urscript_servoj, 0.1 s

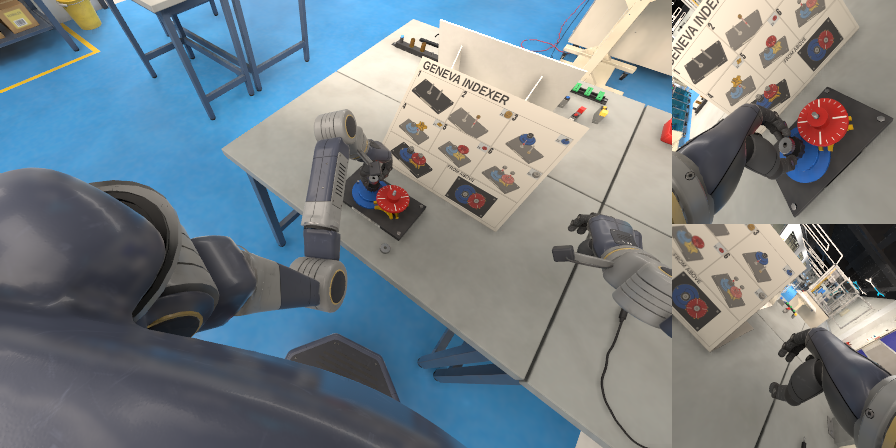R joints 71 85 -118 103 9 -35 82, 550 -328 136, 34 -9 -94, 94 2 34, 43, tips 15 18 124, 24 76 125, 6 76 125, -10 40 66, -22 39 60. L joints -27 35 41 83 3 -84 -45, 567 140 87, -1 0 -100, -85 53 1, 31, tips 15 -23 124, 23 -69 125, 6 -70 125, -10 -41 60, -22 -40 54. Torso joints 596. Camera 94 27 660, 45 22 -87, 43 -90 0
servoj([1.2450, 1.4837, -2.0529, 1.7933, 0.1630, -0.6099, 1.4387]) # right
rq_move(140) # right
set_thumb([0.015, 0.018, 0.124]) # right
set_index([0.024, 0.076, 0.125]) # right
set_middle([0.006, 0.076, 0.125]) # right
set_ring([-0.010, 0.040, 0.066]) # right
set_little([-0.022, 0.039, 0.060]) # right
servoj([-0.4770, 0.6036, 0.7235, 1.4522, 0.0605, -1.4580, -0.7905]) # left
rq_move(172) # left
set_thumb([0.015, -0.023, 0.124]) # left
set_index([0.023, -0.069, 0.125]) # left
set_middle([0.006, -0.070, 0.125]) # left
set_ring([-0.010, -0.041, 0.060]) # left
set_little([-0.022, -0.040, 0.054]) # left
set_torso([0.596])

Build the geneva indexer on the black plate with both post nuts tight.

set_thumb([0.016, 0.019, 0.124]) # right
set_little([-0.021, 0.039, 0.060]) # right
servoj([-0.6548, 0.5382, 0.7490, 1.5450, -0.2332, -1.3022, -0.2359]) # left
rq_move(170) # left
set_index([0.023, -0.070, 0.125]) # left
set_ring([-0.010, -0.041, 0.063]) # left
set_little([-0.022, -0.040, 0.057]) # left
